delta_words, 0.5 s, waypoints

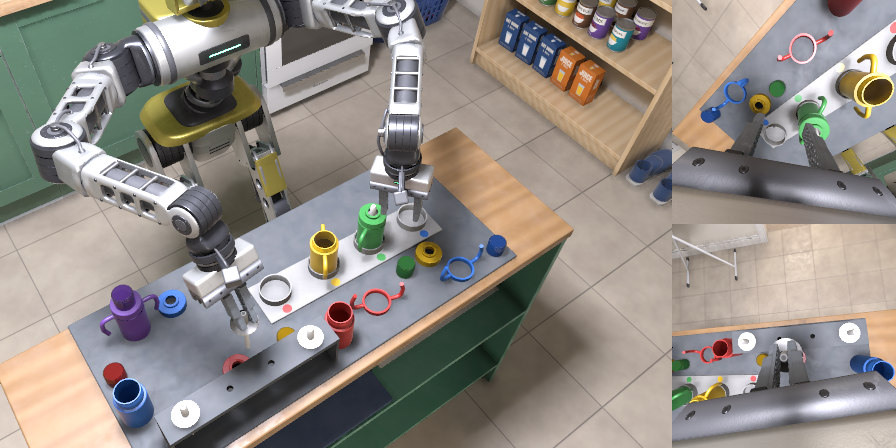R -110 938 533, 32 89 -33, -73 0 -68, 12. L 167 1002 818, 9 100 -2, -95 9 31, 54. Base. Camera 1185, 3 79 61, 100 -4 0

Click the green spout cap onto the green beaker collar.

R right 71 down 1 away 141 tipaway 0 close 12 L right 19 down 7 near 17 tipnear 7 ccw 60 B500500500
